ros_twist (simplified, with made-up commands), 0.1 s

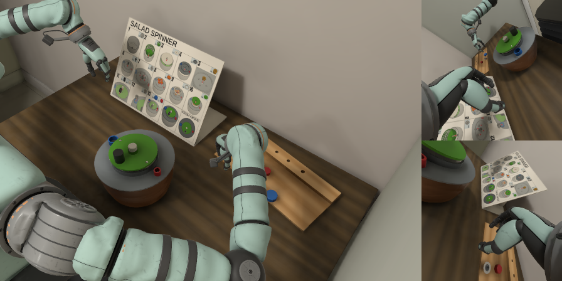R 506 -233 133, 0 1 -100, 56 83 1, 25, tips 13 13 104, 13 65 106, 6 37 62. L 465 205 226, 0 0 -100, -17 99 0, 24, tips 13 -14 104, 13 -64 105, 6 -36 62. Base. Camera -8 -572 878, 54 40 -74, 62 -78 3

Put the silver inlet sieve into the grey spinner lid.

right_twist: {linear: {x: 0.137, y: -0.143, z: -0.126}, angular: {x: 0.04, y: -0.02, z: -0.64}}
right_gripper: {position: 0.025}
right_thumb: {thumb_x: 0.000, thumb_y: 0.000, thumb_z: 0.000}
right_index: {index_x: 0.000, index_y: 0.000, index_z: 0.000}
right_middle: {middle_x: 0.000, middle_y: 0.000, middle_z: 0.000}
left_twist: {linear: {x: 0.000, y: 0.000, z: 0.000}, angular: {x: 0.00, y: 0.00, z: 0.00}}
left_gripper: {position: 0.024}
left_thumb: {thumb_x: 0.000, thumb_y: 0.000, thumb_z: 0.000}
left_index: {index_x: 0.000, index_y: 0.000, index_z: 0.000}
left_middle: {middle_x: 0.000, middle_y: 0.000, middle_z: 0.000}
cmd_vel: {linear: {x: 0.000, y: 0.000}, angular: {z: 0.00}}
